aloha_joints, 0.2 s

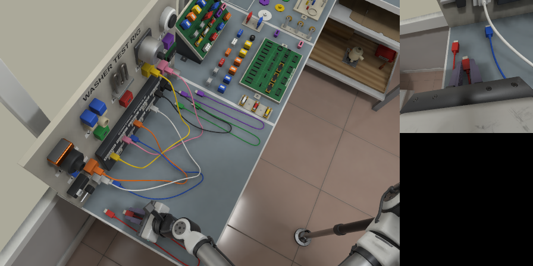R joints -89 83 122 90 -8 -23 91, 746 431 16, 75 31 -58, 39 -92 0, 17. Torso joints 684. Camera 544 465 1095, 21 -34 -92, -72 -69 9
[-1.561, 1.442, 2.130, 1.572, -0.139, -0.410, 1.588, 0.15, 0.684]

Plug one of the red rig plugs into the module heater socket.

[-1.561, 1.442, 2.130, 1.573, -0.139, -0.410, 1.588, 0.00, 0.684]
